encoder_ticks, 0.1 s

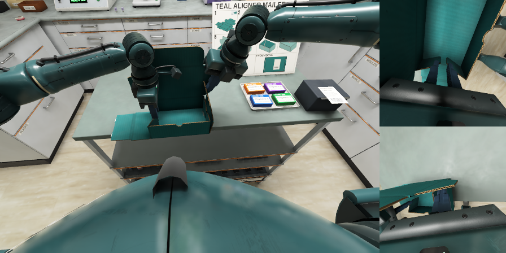R joints 107 41 -108 102 97 -58 57, 511 -112 1006, 25 30 -92, 9 -95 -29, 0. L joints 82 26 -84 94 83 -92 -23, 470 79 944, 1 0 -100, -100 0 -1, 21. Torso joints 400. Base. Head -5 52. Camera 102 -7 1321, 62 -5 -79, -9 -100 0
3263,2510,821,3209,3157,1384,2697,0,2985,2348,1090,3118,2989,996,1786,21,400,0,0,2048,1990,2639

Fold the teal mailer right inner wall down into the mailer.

3289,2456,782,3261,3010,1410,2854,0,2975,2348,1082,3109,2984,1003,1778,22,399,0,0,2048,1991,2639
